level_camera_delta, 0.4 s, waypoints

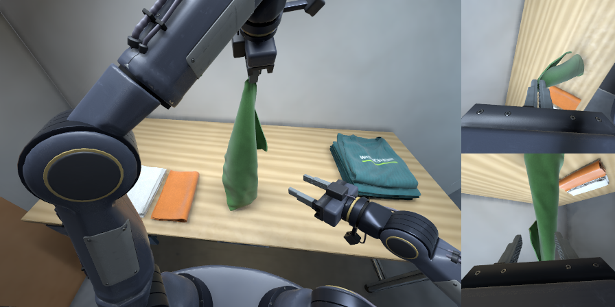R 198 419 280, -60 34 73, -77 0 -64, 60. L 53 168 418, 6 86 50, 12 49 -86, 3. Base. Head 6 46. Camera 1514, 0 72 70, 100 0 0

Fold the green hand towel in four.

R496499509500500500468 L500500500500500500497 E500500
